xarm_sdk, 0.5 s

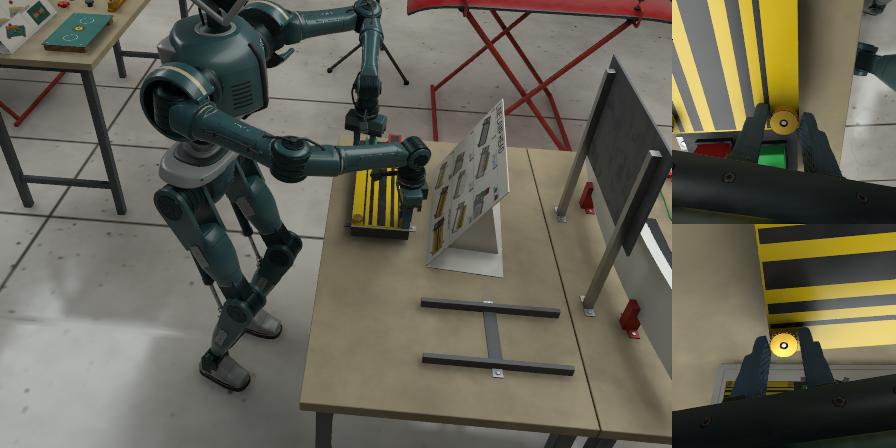R 581 -57 69, -1 1 -100, -45 89 1, 29. L 374 190 67, 0 0 -100, -100 -4 0, 32. Base. Camera 858 -1243 1092, -28 70 -66, 92 39 3
right.set_servo_cartesian([581.0, -57.3, 69.1, 179.4, -0.4, -153.1])
right.set_gripper_position(222)
left.set_servo_cartesian([373.6, 190.4, 66.9, 180.0, -0.2, -87.9])
left.set_gripper_position(248)
base.move(0.0, 0.0, 0.0)

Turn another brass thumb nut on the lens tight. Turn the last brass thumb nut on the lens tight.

right.set_servo_cartesian([580.9, -57.5, 69.1, 179.9, -0.5, -213.4])
right.set_gripper_position(125)
left.set_servo_cartesian([373.6, 190.5, 67.0, 180.3, 0.2, -146.6])
left.set_gripper_position(124)
base.move(-0.2, 0.2, 0.0)
